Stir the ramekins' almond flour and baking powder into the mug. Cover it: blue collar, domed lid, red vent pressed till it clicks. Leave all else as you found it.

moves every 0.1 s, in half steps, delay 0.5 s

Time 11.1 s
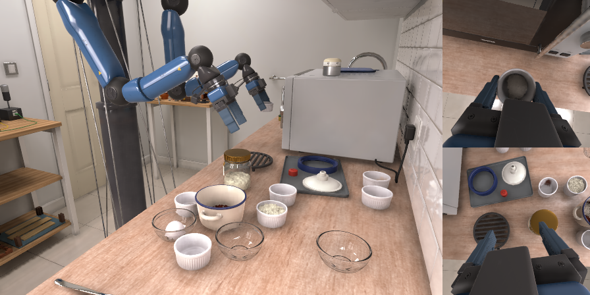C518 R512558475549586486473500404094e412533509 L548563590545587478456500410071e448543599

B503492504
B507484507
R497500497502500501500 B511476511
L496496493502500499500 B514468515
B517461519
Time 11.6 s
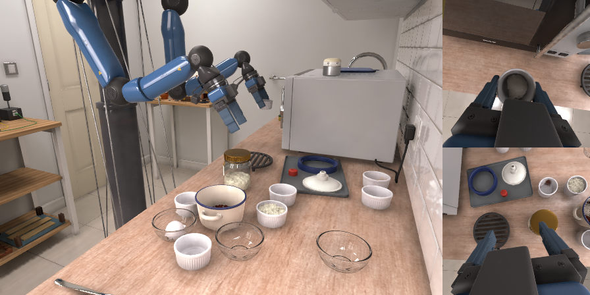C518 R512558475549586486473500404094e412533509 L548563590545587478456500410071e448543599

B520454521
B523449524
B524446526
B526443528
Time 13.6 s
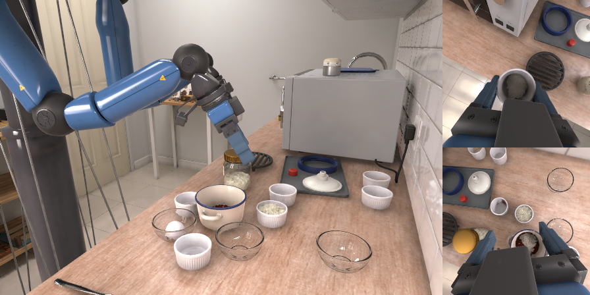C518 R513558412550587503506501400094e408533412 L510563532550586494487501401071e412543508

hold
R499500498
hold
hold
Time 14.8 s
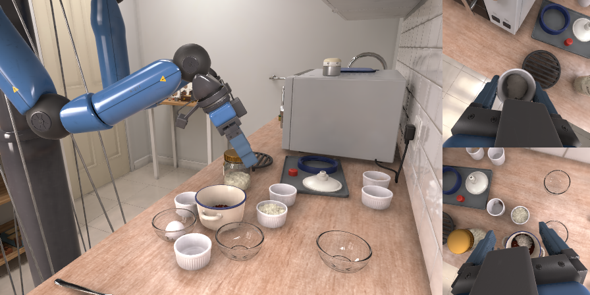C518 R513558410550587504507500400094e408533409 L509563530550586495489501401071e412543505

R527560493498500508500
R521546494
R512528495499500502500
R505512497
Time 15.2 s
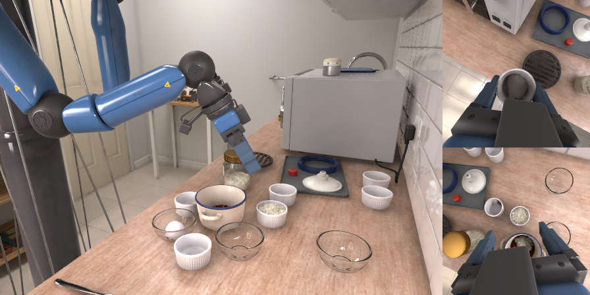C518 R516565409547588504507501400094e412531408 L509563530550586495489501401071e411543505

R501502498
hold
hold
R502506501
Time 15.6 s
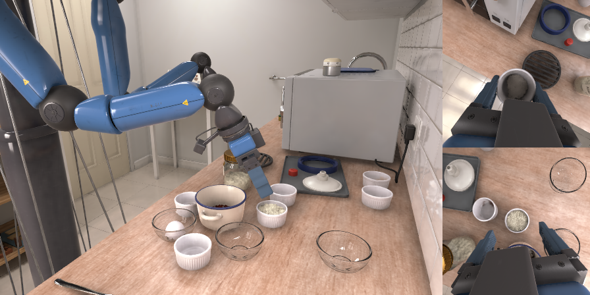C518 R521576407543590503507500400094e417528408 L509563531550587495489501401071e412543505

R506516502
R510528501501500502500
R513538500
R515546500
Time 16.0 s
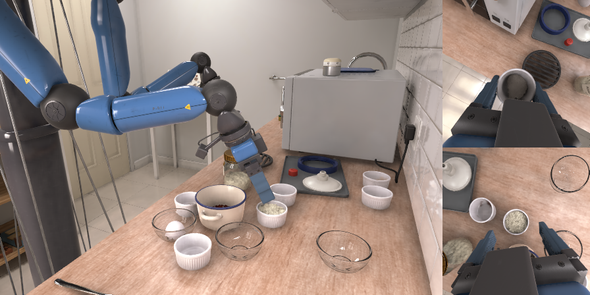C518 R522577407543590503507500400094e417528408 L509563530550586495489501401071e412543505

R516550501
R514544502
R512532501500500500460
R506520502500500500460
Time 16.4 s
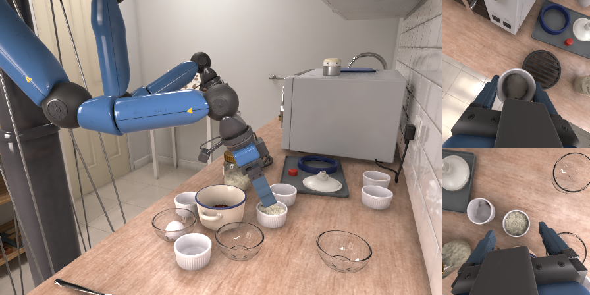C518 R524582407542591503507500400094e420526408 L509563531550586495489501401071e412543505

R504510501501500498460
R500504500
R501500498500500500460
R500500500500500500460
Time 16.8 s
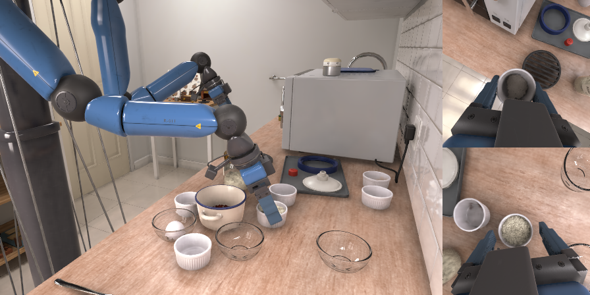C518 R527593407541591503507500400094e425522408 L509563530550586495489501401071e412543505

R500500500500500500490
R500500500500500500490
R500500500500500500490
hold
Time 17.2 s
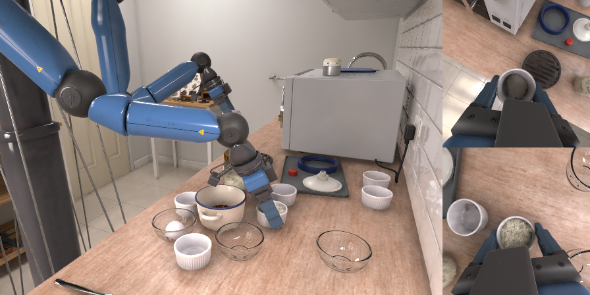C518 R528595408542591503507501400071e426521408 L509563530550586495489501401071e412543505

hold
hold
hold
hold
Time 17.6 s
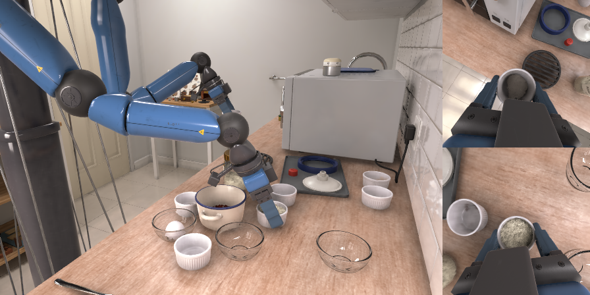C518 R528595408542591503507501400070e426521408 L509563530550586495489501401071e412543505

R500494500
R498484499
R498464499500498500500
R498448499500494500500
R494432498500486500500
R490424497500478500500
R485434495500464500500
R480446496500450500500
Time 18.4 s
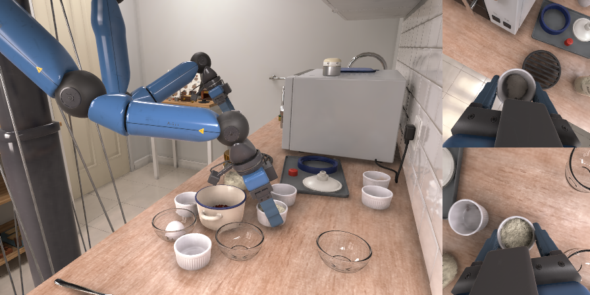C518 R528592408542591503507501400070e424522408 L509563530550587495489501401071e412543505

R475462495500440500500
R473476492500434500500
R472482490500430500500
R469486491499428502500
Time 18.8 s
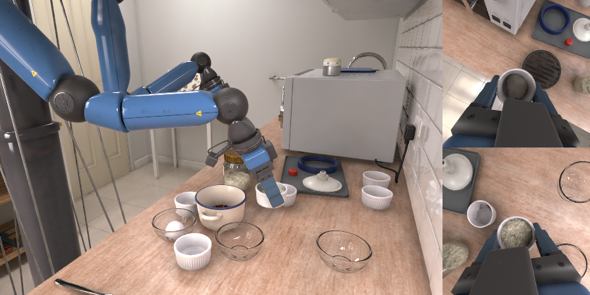C518 R526578407541591509520500402070e422524406 L509563531550586495489501401071e412543505

R467486490500430500500
R468486488500430500500
R466488488500430500500
R466488488500432500500
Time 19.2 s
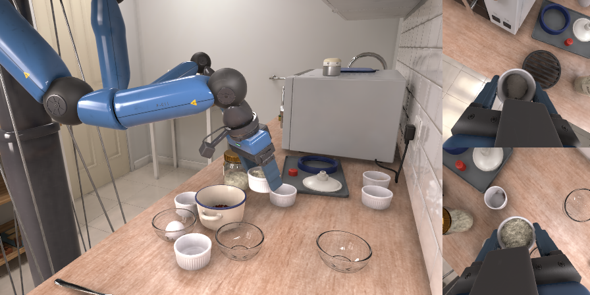C518 R521570406533591526562500422070e423523401 L509563530550586495489501401071e412543505

R470488489500440500500
R476488489500450500500
R481492492499462502500
R489494495500476500500
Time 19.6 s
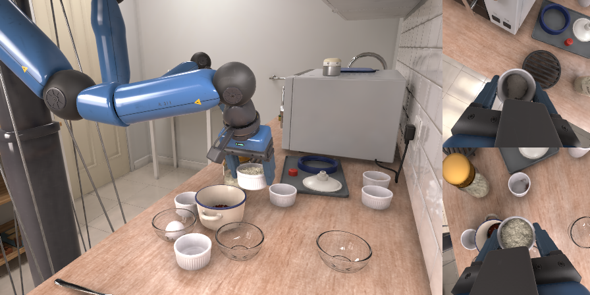C518 R514568404514591539594500465070e428518396 L509563530550586495489501401071e412543505

R494498498500488500500
R498498499
hold
hold
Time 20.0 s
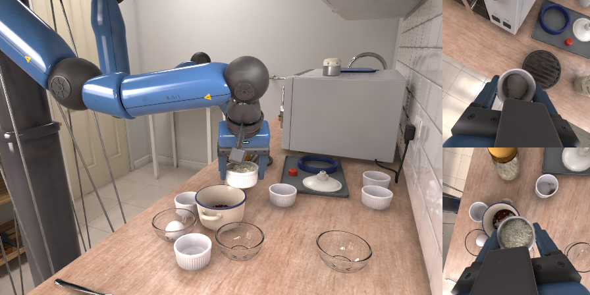C518 R508566401496591542600501507070e432514394 L509563530550586495489501401071e412543505

hold
R501502498493502494500
R501506498487502486500
R502512499480500475500
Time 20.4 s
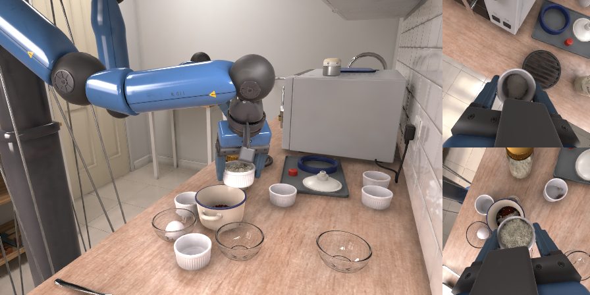C518 R507565401493591541599501516070e433513394 L509563530550587495489501401071e412543505

R504516499472500467500
R504518499464500458500
R503516497458500450500
R501510498455500447500
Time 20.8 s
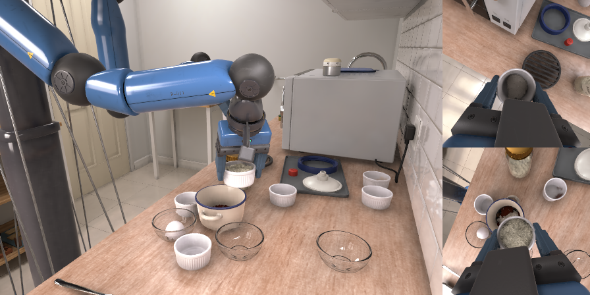C518 R507566400496592538599498515070e430516396 L509563530550587495489501401071e412543505

R500506500455500449500
R498502499457500450500
R498500501458500450500
R495502503460500453500
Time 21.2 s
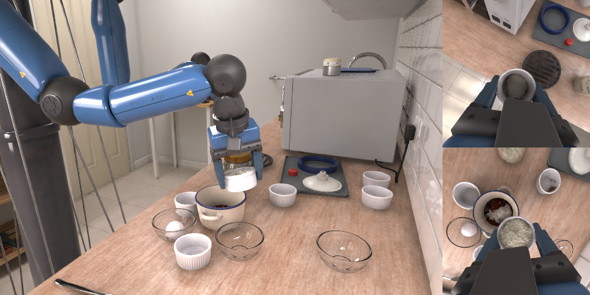C518 R508570400522596516595475518070e414529403 L509563530550587495489501401071e412543505

R494502505463500456500
R494500507466500459500
R492500506467500463500
R492498506470500466500
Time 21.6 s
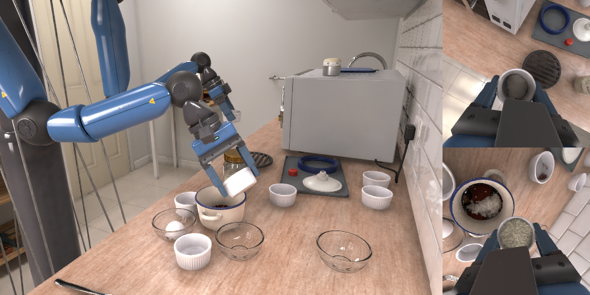C518 R508571400557581485580449531070e393539410 L509563531550587495489501401071e412543505

R491496508472500469500
R492494506474500469500
R492492506476500470500
R492486506475500472500
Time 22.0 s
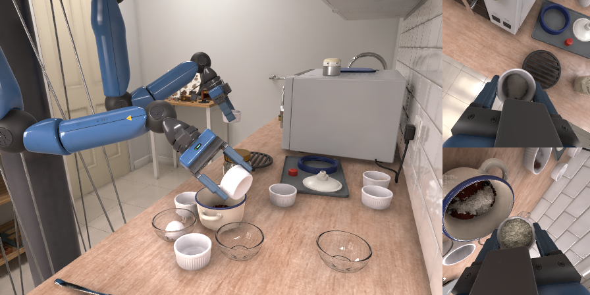C518 R506571401580548464560437549070e380542411 L509563530550586495489501401071e412543505

R492480506475500472500
R492474506477500472500
R491472508477500472500
R491470508475500472500
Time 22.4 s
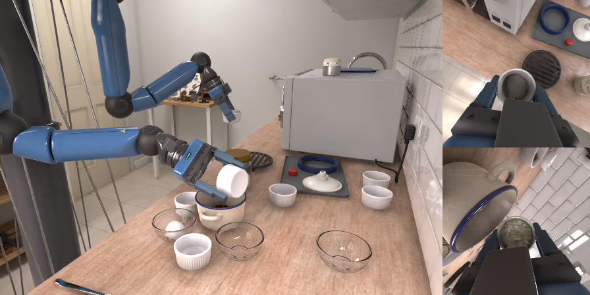C518 R505571403587524458547436561070e376543411 L509563530550586495489501401071e412543505

R491468508475500472500
R491468508477500472500
R490472505478500475500
R492476506483500478500
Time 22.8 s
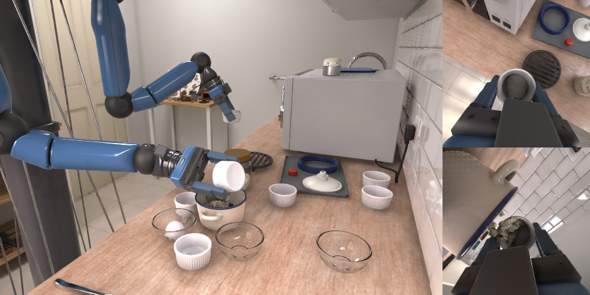C518 R503566404590497456534440573070e377543412 L509563530550586495489501401071e412543505

R494482505488500484500
R497490503492500491500
R498494501495500496500
hold
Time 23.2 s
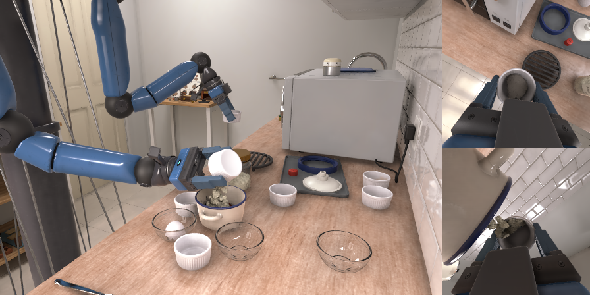C518 R501560406587471459522449583070e381542413 L509563530550586495489501401071e412543505

hold
R500500500
hold
hold
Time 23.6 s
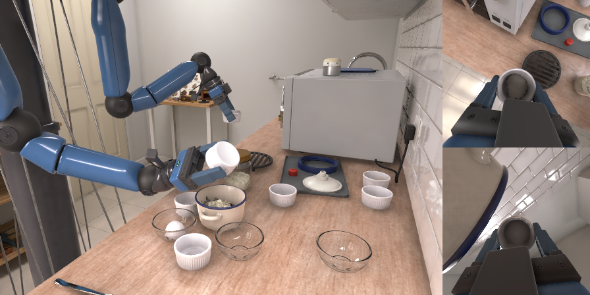C518 R500557407583460462517454587070e383542413 L509563530550587495489501401071e412543505

R502504499505500506500
R506508495513500512500
R507516490522500523500
R510522488530500534500
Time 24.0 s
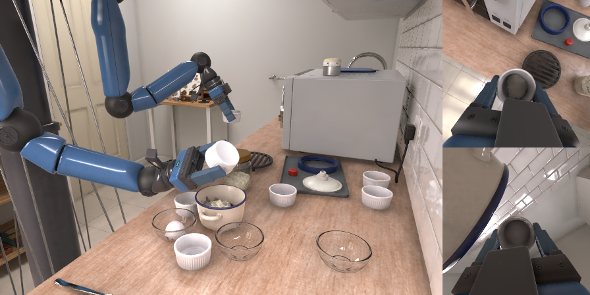C518 R500557407583459462517455587070e383542413 L509563530550586495489501401071e412543505

R510522488533500537500
R511518491531500536500
R511516491529500536500
R509514492530500534500
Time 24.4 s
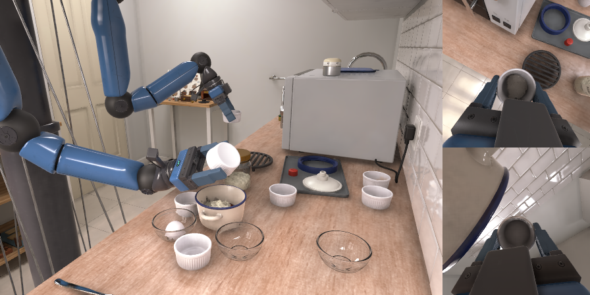C518 R501559406586468460521450584070e380542413 L509563530550587495489501401071e412543505

R509510492530500534500
R509508492530498534500
R509504492531498536500
R509500492534500539500
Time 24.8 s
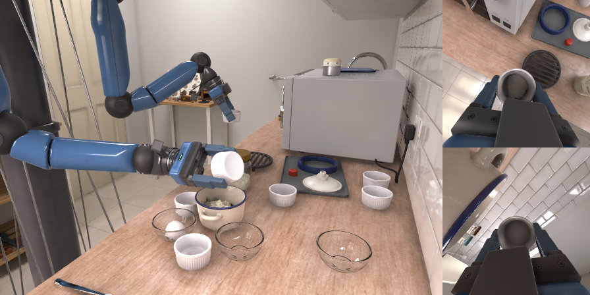C518 R504563404590502456536439570070e375543411 L509563530550586495489501401071e412543505

R510496495538500542500
R509498497541502545500
R513498500545504545500
R518498503548514535500
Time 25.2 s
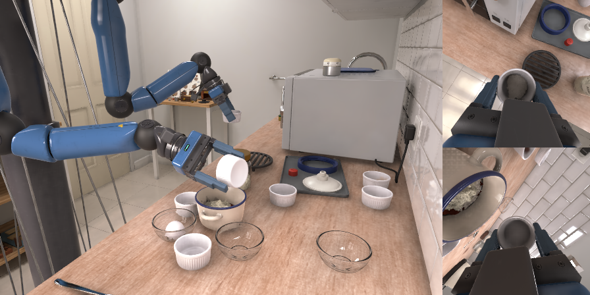C518 R506565402585534460552435556070e377543411 L509563530550586495489501401071e412543505

R522502504549526525500
R525506507546540514500
R529508509544550505500
R530510511543556502500
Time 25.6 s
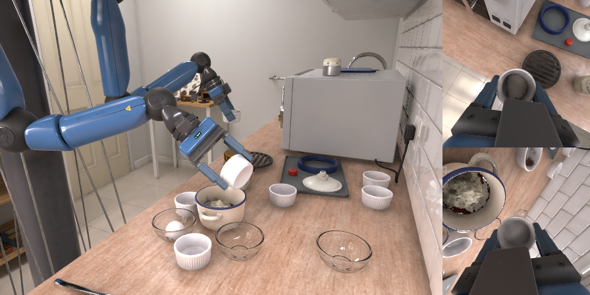C518 R508565400568569475573442536070e392540410 L509563530550586495489501401071e411543505

R528510512541558502500
R528510512539558501500
R528512510539558501500
R526512512541560504500
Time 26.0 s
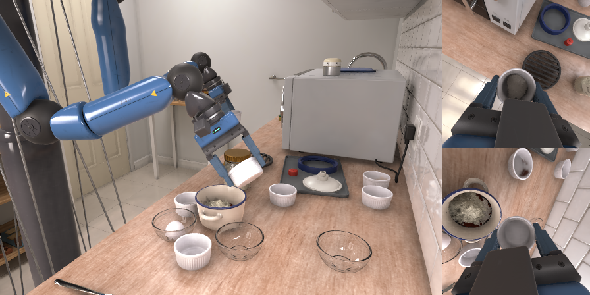C518 R513566401552585490585447497070e406534408 L509563530550587495489501401071e412543505

R522514511541560504500
R520518510536560504500
R518526510536558504500
R516540509532552505500
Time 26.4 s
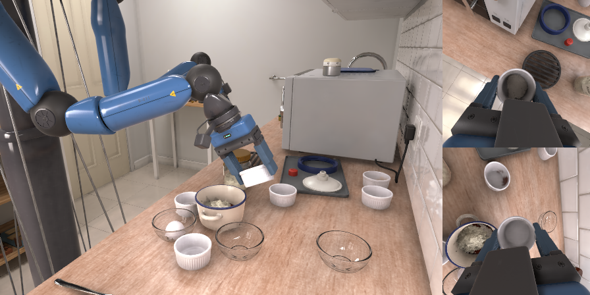C518 R520568404548587495572457445070e414530408 L509563530550586495489501401071e411543505

R513554506525546505500
R509564505518534503500
R505568504512520501500
R499558502506510500500
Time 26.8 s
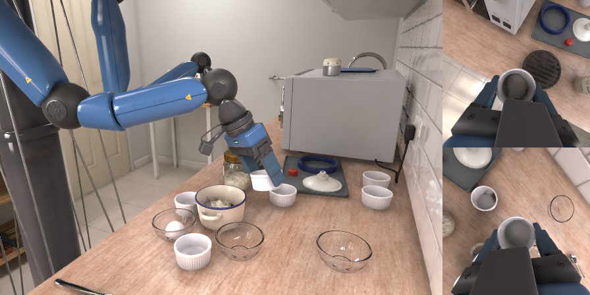C518 R525573406545589500539481410070e420526408 L509563530550586495489501401071e412543505

R500542500
R500526500
R498512501500500500524
R498504501
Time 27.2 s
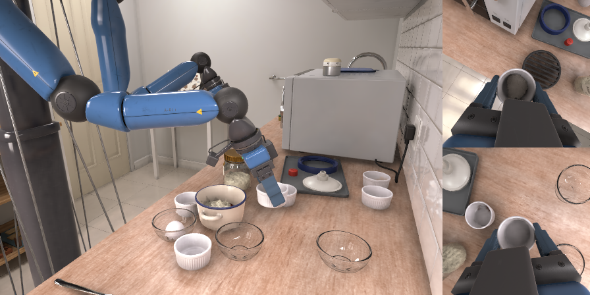C518 R528588408542591503508500400070e424523408 L509563530550587495489501401071e412543505

hold
hold
hold
hold
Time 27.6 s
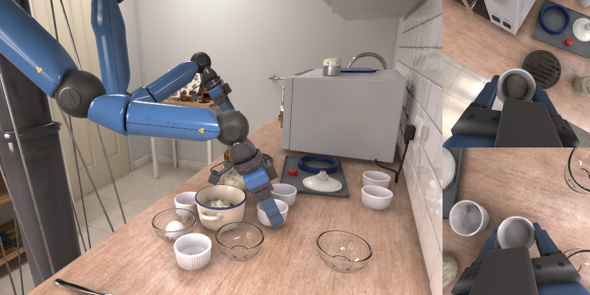C518 R528594408543590503507501400070e425522408 L509563530550586495489501401071e412543505

hold
hold
R496490499 L500498487500506500500
R492478498 L500498471500514500500
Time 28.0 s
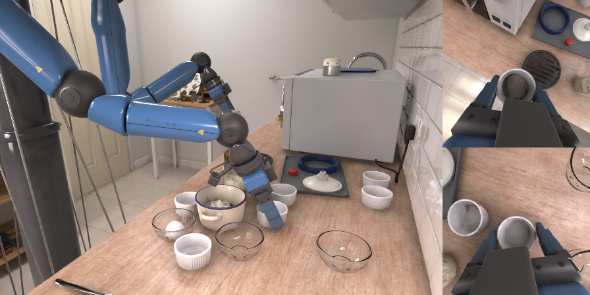C518 R528595408543590503507501400094e425522408 L509563530550586495489501401071e412543505

R483458495 L502496451500524500500
R471438491501500502500 L503496432500534500500
R453430484501504502500 L503496413500544500500
R435430472501508502460 L502494401498552499500
